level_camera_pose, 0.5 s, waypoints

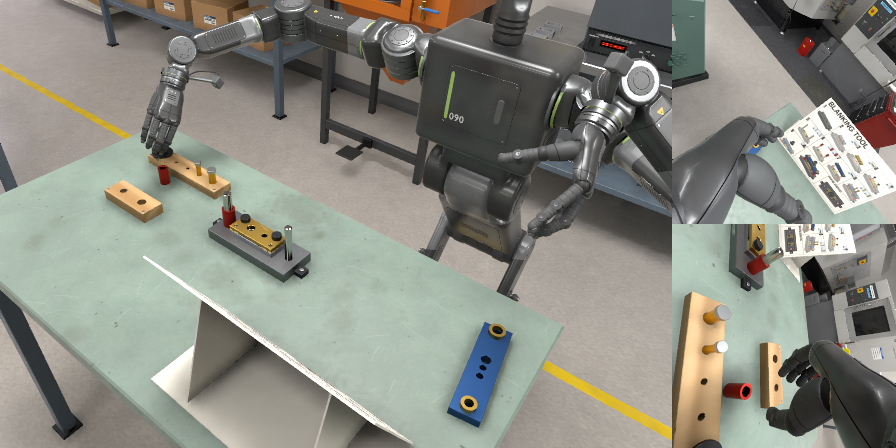R -401 698 1146, -44 89 -10, 22 0 -98, 42, tips 15 18 125, 21 75 126, 4 75 126, -12 76 121, -28 78 110. L 291 446 637, -88 47 -4, -25 -40 88, 96, tips 15 12 123, 21 -106 124, 4 -106 125, -13 -107 122, -28 -104 102. Base. Camera 816, 3 63 77, 100 -5 0
R400674537456589490522500402042t500500500i500500500m500500500r500500500l500500500 L573612409412547496475460588096t500500500i500500500m500500500r500500500l500500500 B500500500

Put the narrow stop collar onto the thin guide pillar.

R400694537456589489523500403043
